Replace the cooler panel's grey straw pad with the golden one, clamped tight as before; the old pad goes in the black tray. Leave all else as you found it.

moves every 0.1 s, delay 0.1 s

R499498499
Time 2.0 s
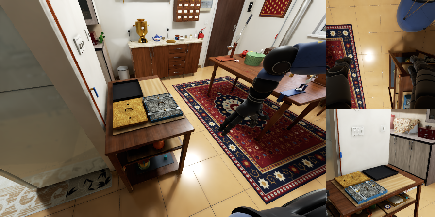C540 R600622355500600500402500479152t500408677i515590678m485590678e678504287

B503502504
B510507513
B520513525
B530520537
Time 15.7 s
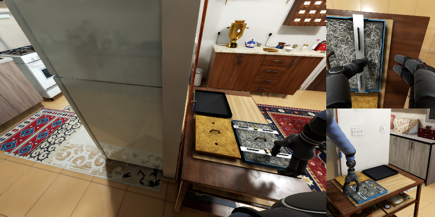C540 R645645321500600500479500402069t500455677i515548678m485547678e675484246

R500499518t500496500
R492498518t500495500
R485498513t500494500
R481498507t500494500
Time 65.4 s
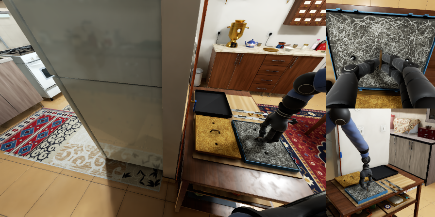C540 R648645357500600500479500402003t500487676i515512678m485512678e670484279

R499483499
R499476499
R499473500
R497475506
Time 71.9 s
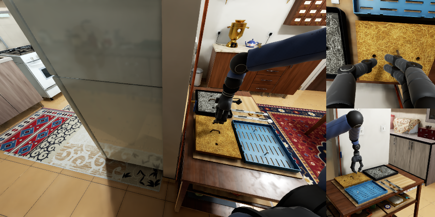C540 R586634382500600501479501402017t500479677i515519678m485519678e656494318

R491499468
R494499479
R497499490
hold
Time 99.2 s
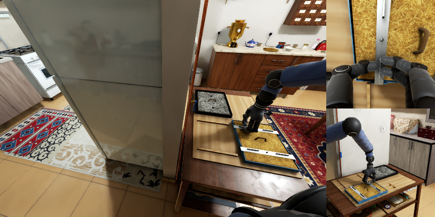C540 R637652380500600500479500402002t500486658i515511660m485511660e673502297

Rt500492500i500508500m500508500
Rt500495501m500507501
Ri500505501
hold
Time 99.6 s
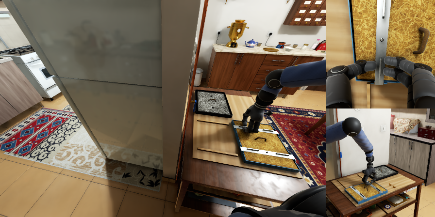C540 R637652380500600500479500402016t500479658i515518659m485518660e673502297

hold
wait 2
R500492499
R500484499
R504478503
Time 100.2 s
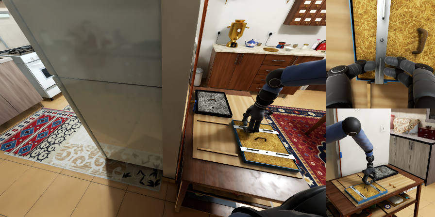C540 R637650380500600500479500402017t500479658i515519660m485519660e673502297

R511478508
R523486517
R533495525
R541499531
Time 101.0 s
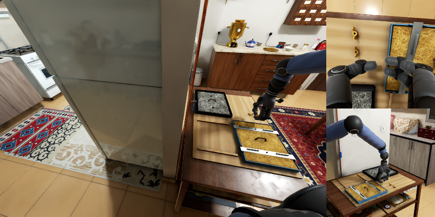C540 R665644401499600499479499402017t500479658i515519660m485519660e668500304

R543499532
R535505525
R524512518
R513515509
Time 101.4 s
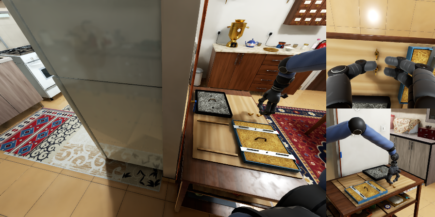C540 R682646414499600499479499402017t500479658i515519660m485519660e663504315

R504514503
R500507499
hold
hold
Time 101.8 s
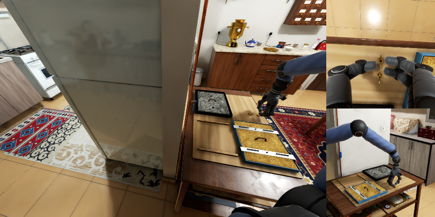C540 R684651416500600500479500402017t500479658i515519660m485519660e662508319

hold
R499504499500499500500
R498510500500498500500
R498513500500498500500
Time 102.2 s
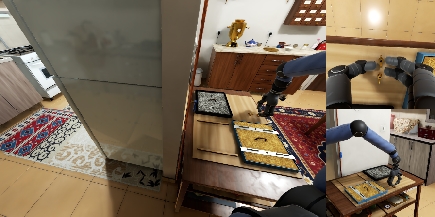C540 R684653416500600500480500402017t500479658i515519660m485519660e662508320

R499513499500498500500
R499511499
R499508498
R499504498
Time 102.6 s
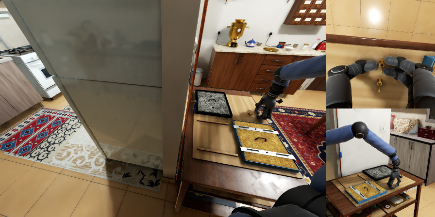C540 R684659416500600499482499402017t500479658i515519660m485519660e661511322

hold
hold
Rt500504501i500497501m500496501
Rt500505501i500496501
Rm500495500
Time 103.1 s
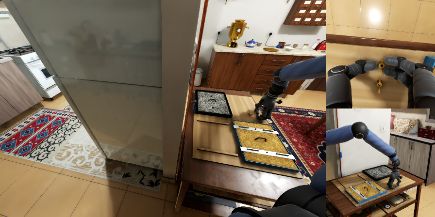C540 R684659417500600500482500402016t500480658i515519660m485519660e662512323

Rt500504500i500495500m500495500
Rt500503500i500495500m500495500
Rt500503500i500495500m500495500
Rt500499500i500500499m500499500
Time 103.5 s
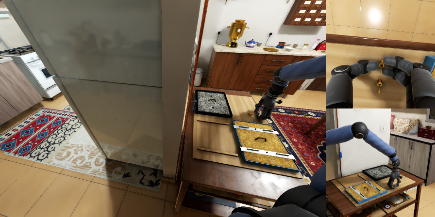C540 R684659417500600500482500402007t500484659i515514660m485513660e662512323

Rt500501499i500499499m500499499
Rt500503497i500498498m500498498
hold
Rt500504498i500497499m500497499
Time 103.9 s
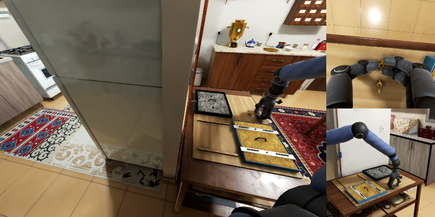C540 R684659417500600500482500402006t500485658i515514659m485512660e662512323

hold
Rt500503499
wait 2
R500495498
R500488498
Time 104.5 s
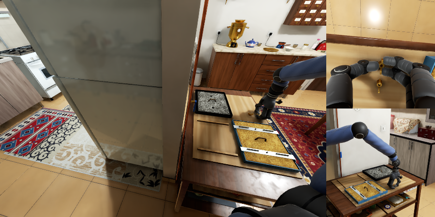C540 R684659416500600500482500402005t500485657i515513659m485512659e662512323

R499478499
R497470497t500503499
R495468493t500502499m500498499
R492470486500500499500
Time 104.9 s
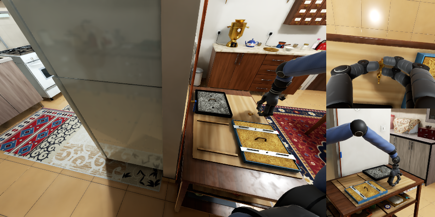C540 R683650415500600500482500402005t500485658i515513659m485512660e662507319

R486478476e505484481
R481487467t500503499m500497499e500477482
R477493460t500504499i500497499e491467486
R473495453t500503499e489464484
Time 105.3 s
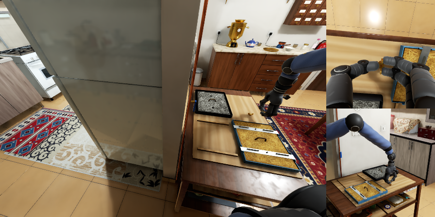C540 R677643405500600501482501402005t500485658i515513659m485512660e663497310

R471497447t500504499e499475476
R469498445t500504498e507485469
R469499445i500496498m500496498e509489469
R469499446499499501500e507489471
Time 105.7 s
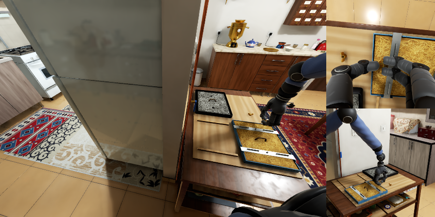C540 R664642382501600501482501402005t500485658i515514660m485512660e662483298

R469498447e504489473
R469499446e502489474
R469498446e501489475
R469498446e500489476
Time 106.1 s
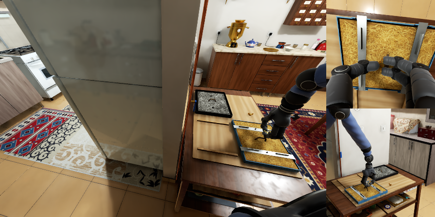C540 R651642359501600501483501402004t500485658i515513660m485511660e664476283

R472499451e506497476
R477502461e509504480
R485507473
R492511485i500496499m500497499
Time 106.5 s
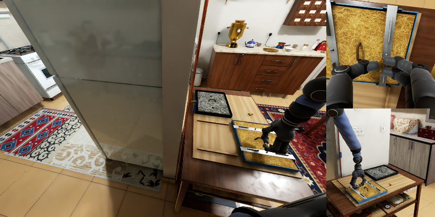C540 R640643340500600501483501402004t500485658i515513660m485511660e665473273

R496510495t500503499i500497499m500498499
hold
R499499499
hold
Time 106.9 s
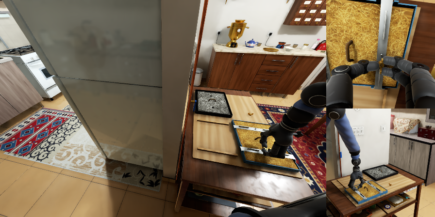C540 R639647337500600500483500401005t500485658i515513660m485512660e666476273

hold
R506500498500499500500
R511503497500498500500
R510504497
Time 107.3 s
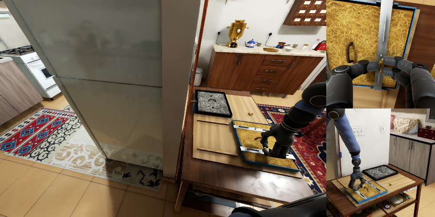C540 R641647337500600500484500401005t500485658i515513660m485512660e667476273

R506505498
R502506499
R500506499t500502499m500498499
R499503499t500501500i500499500m500499500
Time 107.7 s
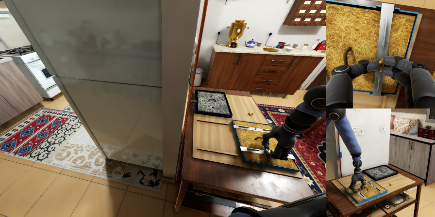C540 R643650337500600500485500401005t500485658i515513660m485512660e668477273

R499500499t500499500i500501500m500501500
Rt500498500i500503500m500502500
Rt500497500i500504500m500504500
Rt500496500i500505500m500505500
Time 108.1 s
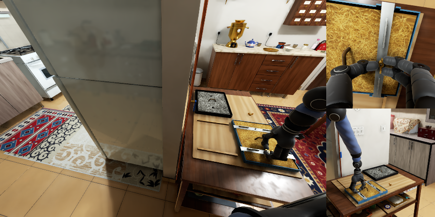C540 R643651337500600500485500401008t500483659i515515660m485513660e668478273

Rt500495500m500506500
Rt500497500
hold
hold
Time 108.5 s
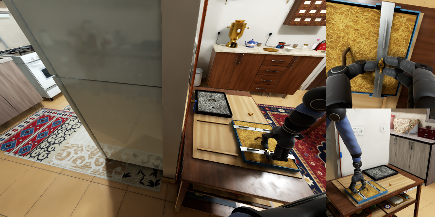C540 R643651337500600500485500401018t500479659i515519660m485519660e668478273

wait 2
R500495499t500493500i500508500m500508500
R500491498500499500500t500485501i500516501m500516501
R500488498501496500500t500483508i500523514m500523514
R500487498501491500500t500479517i500517516m500517516
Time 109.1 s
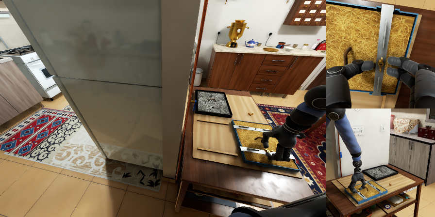C540 R643649336500600500486500401037t500469660i515529661m485529661e667477272

R501487499500483500500t500486515i500510512m500510512
R500490499500476500500i500506506m500506506
R500495499500472500500i500504503m500504503e495494505
R500498499500470500500e495495508
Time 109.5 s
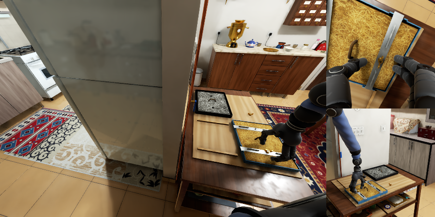C540 R644645336500600500515500401071t500452677i515546677m485546677e665472270

R499498499500472500500
R499498498500478500500t500499500
R502498496501487500500
R504499494
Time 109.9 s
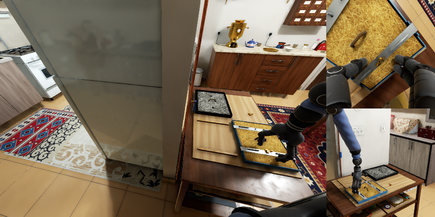C540 R644645336500600500551500414073t500452676i515547678m485547678e662470273

R509499494
R514499495
R516498494
R515498491
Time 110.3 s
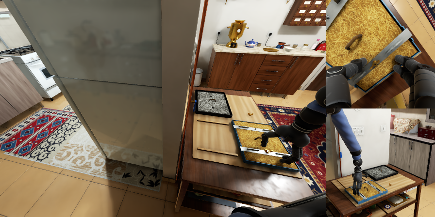C540 R649645334500600501552501415073t500451676i515547678m485547678e662469270

R513498489
R512499487
R508499484
R504499481
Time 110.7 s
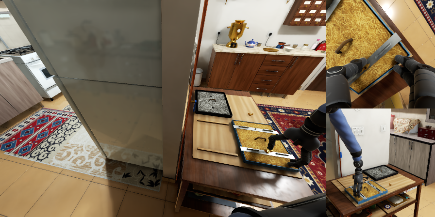C540 R655645329500600501552501415073t500451676i515547678m485547678e662468266

R498498480
R491498481
R486498486t500502500
R482499491t500502500
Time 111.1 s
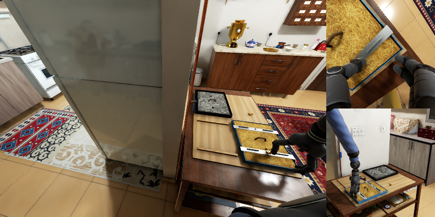C540 R653645321500600501552501414075t500450677i515547678m485547678e661465262

R480499499t500501500e500503509
R481499506
R486499513t500498500
R491499517
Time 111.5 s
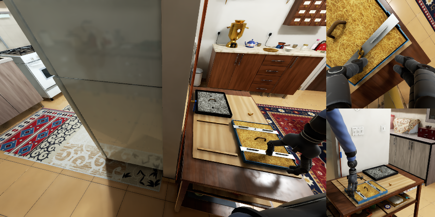C540 R646645322500600500552500414071t500454676i515547678m485547678e660465264

R499499518t500496501
R506499517
R512499513500500500500t500495501
R517498507t500497500
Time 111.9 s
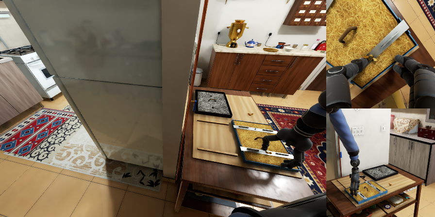C540 R646645330500600500552500415073t500451677i515547678m485547678e662468268

R519498500
R518498493
R513499487t500502499
R507499482t500503499
